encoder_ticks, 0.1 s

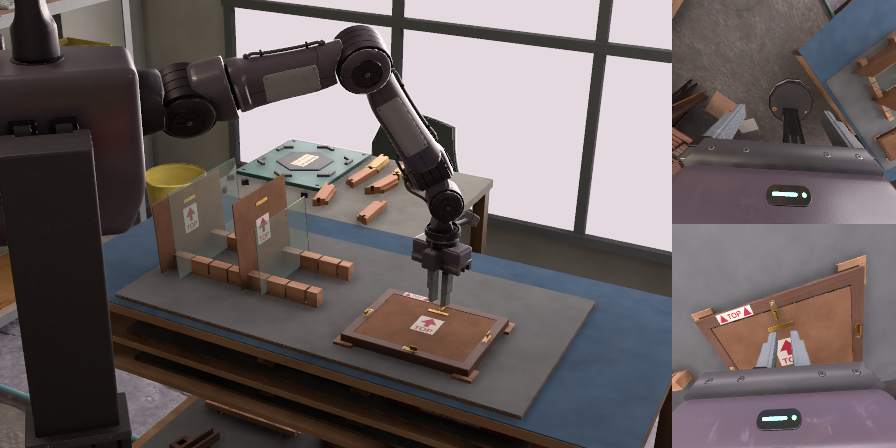R joints 26 106 -99 77 -19 27 -45, 97 -709 70, 0 0 -100, -84 -55 0, 18. L joints 144 29 -117 108 -78 44 162, 429 118 443, 0 0 -100, 0 -100 0, 110. Torso joints 881. Base. Camera -1498 -44 1005, 88 -25 -41, -27 -96 0
2342,3259,919,2928,1831,2352,1538,18,3683,2378,713,3278,1160,2547,3895,110,881,0,0,2048

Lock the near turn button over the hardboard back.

2424,3318,823,3014,1844,2309,1768,19,3683,2377,713,3277,1159,2548,3895,110,881,0,0,2048
